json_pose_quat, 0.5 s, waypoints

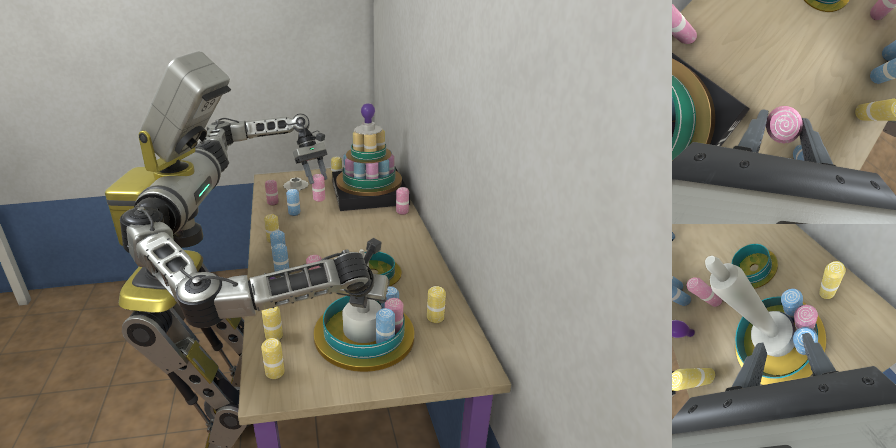R 562 -209 976, 11 64 -76, 99 -17 0, 51. L 320 511 948, 31 -39 -87, -78 -62 0, 44. Base. Camera 651 -1176 1707, -14 86 -48, 99 14 -5
{"right": {"position": [0.562, -0.209, 0.976], "rotation": [0.223, -0.718, -0.605, -0.261], "gripper": 0.051}, "left": {"position": [0.320, 0.511, 0.948], "rotation": [0.112, 0.871, -0.420, 0.231], "gripper": 0.044}, "base": [0.000, 0.000, 0.000]}

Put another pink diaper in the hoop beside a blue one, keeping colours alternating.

{"right": {"position": [0.563, -0.209, 0.976]}, "left": {"position": [0.397, 0.333, 0.976], "rotation": [0.113, 0.870, -0.420, 0.233], "gripper": 0.041}}
